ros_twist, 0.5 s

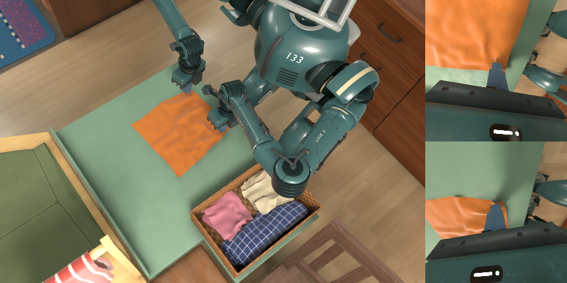R 315 -172 27, 9 1 -100, -97 -20 -9, 0. L 310 12 26, 9 -2 -100, -100 3 -9, 0. Base. Camera 734 437 1212, -28 -31 -91, -79 61 4

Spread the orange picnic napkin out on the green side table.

right_twist: {linear: {x: -0.001, y: 0.004, z: -0.010}, angular: {x: -0.02, y: 0.01, z: 0.00}}
right_gripper: {position: 0.000}
left_twist: {linear: {x: 0.001, y: -0.003, z: -0.008}, angular: {x: 0.01, y: 0.03, z: 0.00}}
left_gripper: {position: 0.000}
cmd_vel: {linear: {x: 0.000, y: 0.000}, angular: {z: 0.000}}
